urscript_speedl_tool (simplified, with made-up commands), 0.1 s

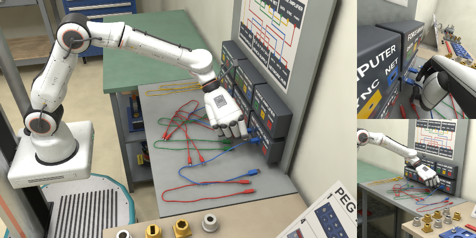R 205 725 821, 39 92 4, 19 -4 -98, 6, tips 23 48 154, 25 87 156, 9 63 96, -14 58 87, -31 56 78. Base. Camera 775, -2 62 78, 100 3 0

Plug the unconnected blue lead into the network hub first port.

speedl(in_tool([-0.001, -0.004, 0.002, 0.00, 0.00, 0.00]), a=5)
rq_move(249)
set_thumb([0.005, 0.020, 0.002])
set_index([-0.002, -0.024, 0.003])
set_middle([0.000, -0.008, 0.030])
set_ring([0.002, -0.004, 0.031])
set_little([0.015, -0.018, 0.050])
set_base([0.000, 0.000, 0.00])
